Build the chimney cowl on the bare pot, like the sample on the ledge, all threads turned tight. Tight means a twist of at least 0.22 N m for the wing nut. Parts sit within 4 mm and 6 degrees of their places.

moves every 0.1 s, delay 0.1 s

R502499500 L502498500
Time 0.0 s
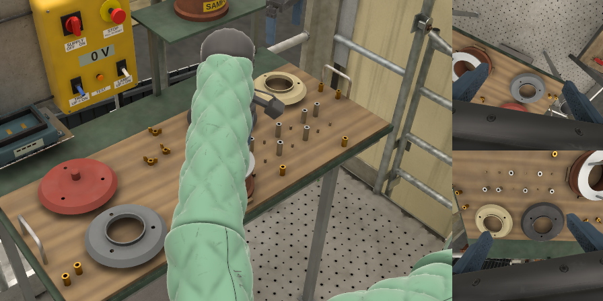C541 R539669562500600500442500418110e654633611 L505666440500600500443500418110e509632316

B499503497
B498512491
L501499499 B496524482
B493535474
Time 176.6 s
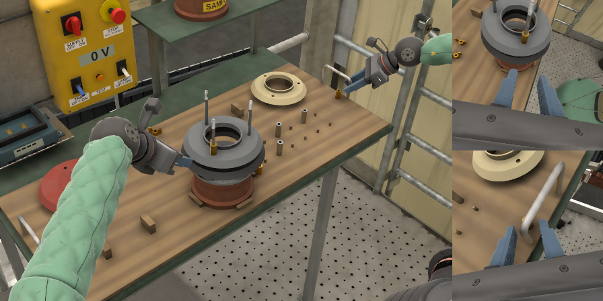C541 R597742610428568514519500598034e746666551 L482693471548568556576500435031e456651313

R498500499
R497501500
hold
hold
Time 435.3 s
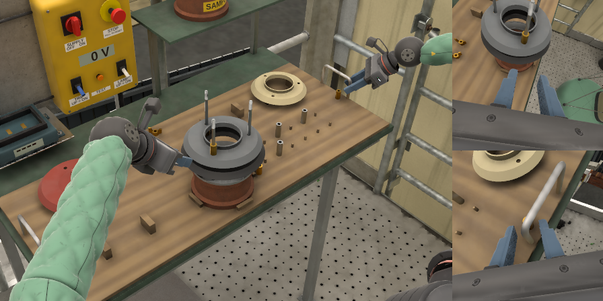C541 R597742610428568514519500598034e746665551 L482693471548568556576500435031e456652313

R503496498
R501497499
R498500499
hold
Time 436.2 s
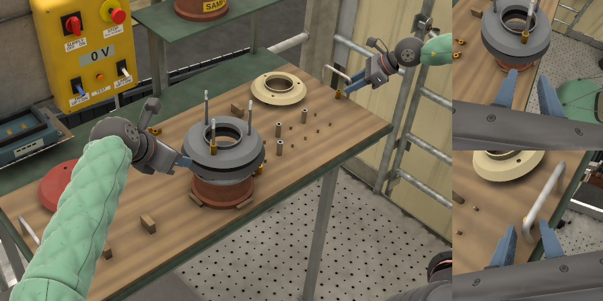C541 R597742610428568514519500598034e746666551 L482693470548568556576500435031e456652313

R503496499
R501497499
R498500499
hold
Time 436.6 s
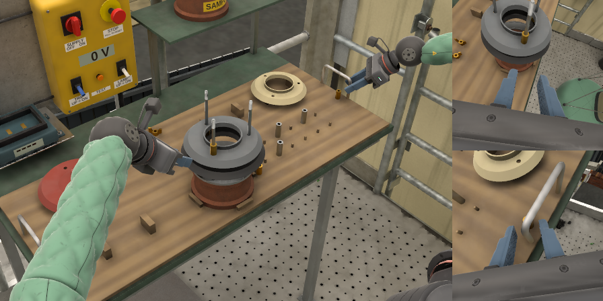C541 R597742610428568514519500598034e746666550 L482693470548568556576500435031e456652313

hold
hold
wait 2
R502497499
R503496499
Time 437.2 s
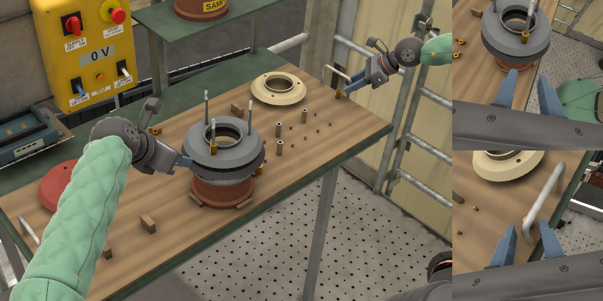C541 R597742610428568514519500598034e746666551 L482693470548568556576500435031e456652313

R501497499
R498500499
hold
hold
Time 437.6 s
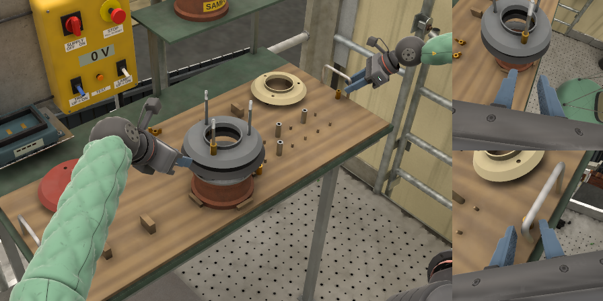C541 R597742610428568514519500598034e746666551 L482693470548568556576500435031e456652313

hold
hold
hold
R502497499
R503496500
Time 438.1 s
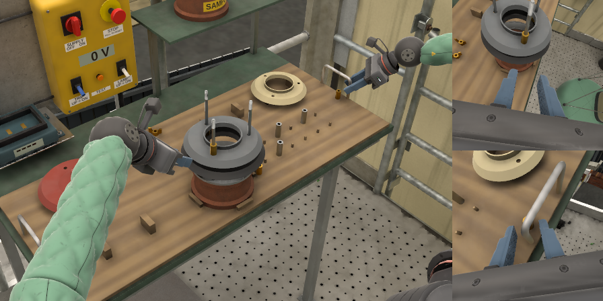C541 R597742610428568514519500598034e746666551 L482693470548568556576500435031e456652313

R501497500
R498500500
hold
hold
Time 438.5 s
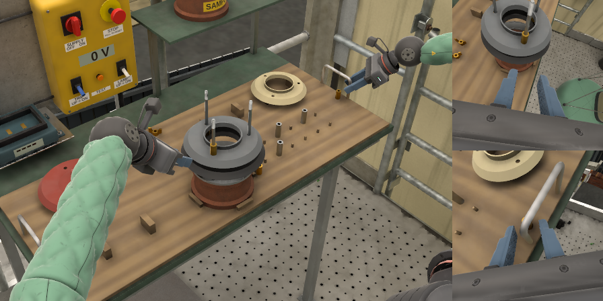C541 R597742610428568514519500598034e746666551 L482693470548568556576500435031e456652313

hold
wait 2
R502497498
R503496498
R501497499
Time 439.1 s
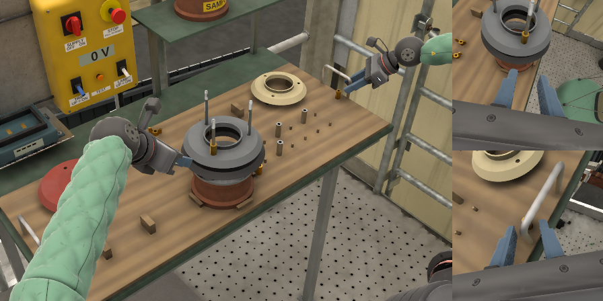C541 R597742610428568514519500598034e746666551 L482693471548568556576500435031e456652313

R498500500
hold
R499499499
hold
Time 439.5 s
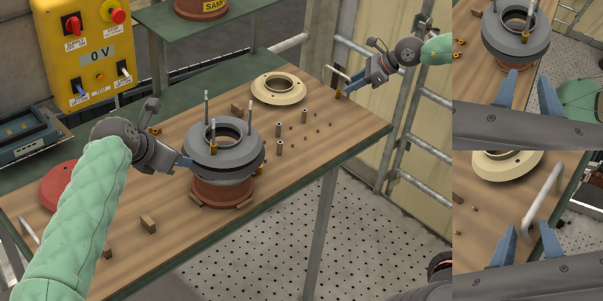C541 R597742611428568514519500598034e746666551 L482693471548568556576500435031e456652313

hold
R502497498
R503496498
R501497499
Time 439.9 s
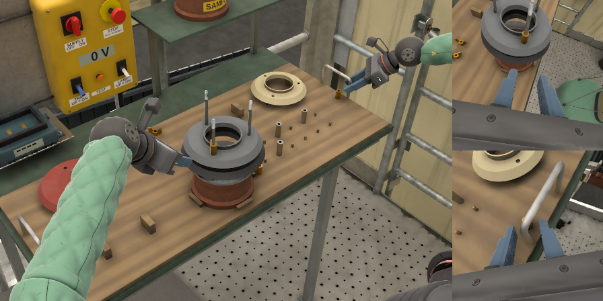C541 R597742610428568514519500598034e746666551 L482693471548568556576500435031e456652313

R498500499e492497505
Re492496505
hold
hold
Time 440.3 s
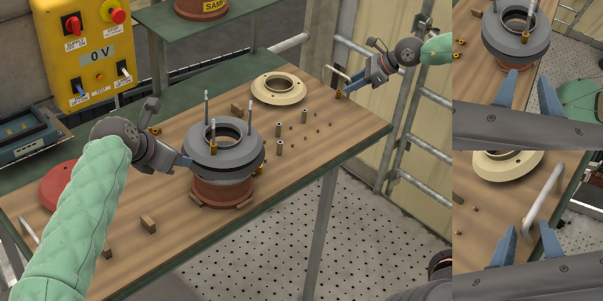C541 R597742610428568514519500598034e745665551 L482693471548568556576500435031e456651313

R500498499
hold
R502497499
R503495498
R501497498
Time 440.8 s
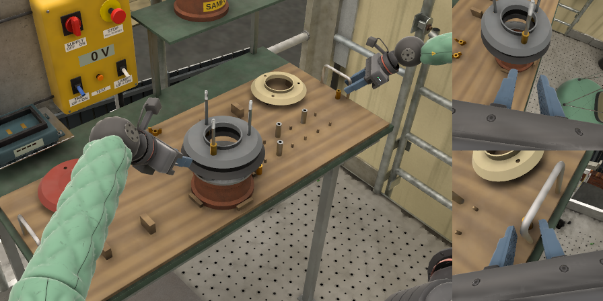C541 R597742610428568514519500598034e746665551 L482693471548568556576500435031e456651313

R498500499
hold
R499499499
hold
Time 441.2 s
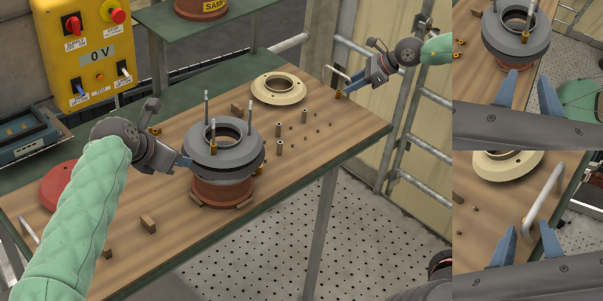C541 R597742610428568514519500598034e745665551 L482693471548568556576500435031e456651313

hold
hold
R502497499
R503496498
R501497498
